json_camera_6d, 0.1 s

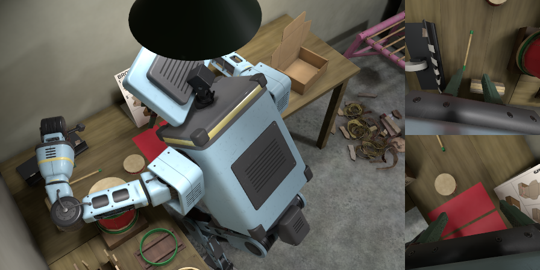R -224 -82 1745, -26 64 72, -31 -76 57, 110. L -496 96 1623, 3 59 81, 48 70 -52, 40. Base. Camera 1531, -3 -59 -81
{"right": {"position": [-0.224, -0.082, 1.745], "rotation": [-0.914, 0.072, -0.400, -0.309, -0.761, 0.570], "gripper": 0.110}, "left": {"position": [-0.496, 0.096, 1.623], "rotation": [0.875, -0.406, 0.265, 0.484, 0.702, -0.522], "gripper": 0.040}, "base": [0.000, 0.000, 0.000]}

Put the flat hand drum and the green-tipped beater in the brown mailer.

{"right": {"position": [-0.237, -0.040, 1.740], "rotation": [-0.914, 0.074, -0.400, -0.311, -0.760, 0.570], "gripper": 0.110}, "left": {"position": [-0.516, 0.110, 1.651], "rotation": [0.877, -0.403, 0.263, 0.480, 0.703, -0.524], "gripper": 0.040}, "base": [0.000, 0.000, 0.000]}
